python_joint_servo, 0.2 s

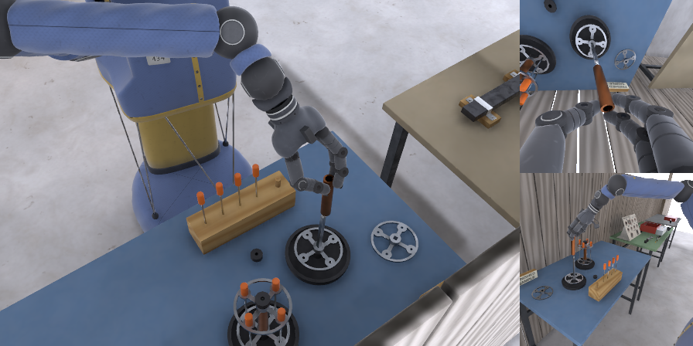R joints 133 17 -107 93 -54 18 71, 838 155 335, 43 38 -82, -34 91 24, 9, tips 0 -20 176, 15 18 178, -15 6 177. Torso joints 496. Base. Camera 1383 -193 1214, -56 20 -80, 36 93 -1
arm.servo_j([2.322, 0.289, -1.861, 1.631, -0.949, 0.313, 1.244])
arm.gripper.move(0.009)
arm.move_thumb(0.000, -0.020, 0.176)
arm.move_index(0.015, 0.018, 0.178)
arm.move_middle(-0.015, 0.006, 0.177)
torso.move(0.496)
base.move(0.000, 0.000, 0.000)

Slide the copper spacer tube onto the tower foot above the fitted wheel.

arm.servo_j([2.318, 0.279, -1.862, 1.612, -0.962, 0.345, 1.239])
arm.gripper.move(0.000)
arm.move_thumb(0.000, -0.014, 0.174)
arm.move_index(0.015, 0.010, 0.175)
arm.move_middle(-0.015, 0.005, 0.176)
